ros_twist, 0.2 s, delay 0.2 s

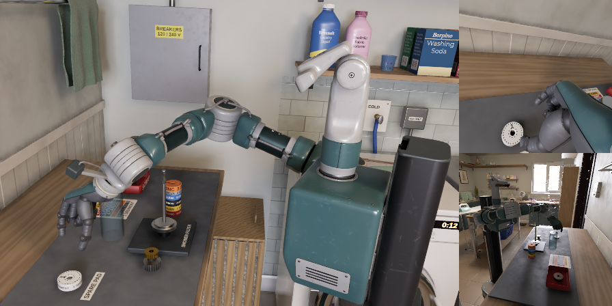R 534 245 106, 5 32 -95, 98 -20 -1, 41, tips 15 9 125, 15 85 125, 7 44 74, -10 40 66, -22 39 59. Base. Camera -74 754 580, 41 -84 -34, -89 -45 5

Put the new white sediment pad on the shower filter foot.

twist: {linear: {x: 0.000, y: 0.001, z: -0.046}, angular: {x: 0.00, y: 0.00, z: 0.00}}
gripper: {position: 0.041}
thumb: {thumb_x: 0.000, thumb_y: 0.000, thumb_z: 0.000}
index: {index_x: 0.000, index_y: 0.000, index_z: 0.000}
middle: {middle_x: 0.000, middle_y: 0.000, middle_z: 0.000}
ring: {ring_x: 0.000, ring_y: 0.000, ring_z: 0.000}
little: {little_x: 0.000, little_y: 0.000, little_z: 0.000}
cmd_vel: {linear: {x: 0.000, y: 0.000}, angular: {z: 0.00}}
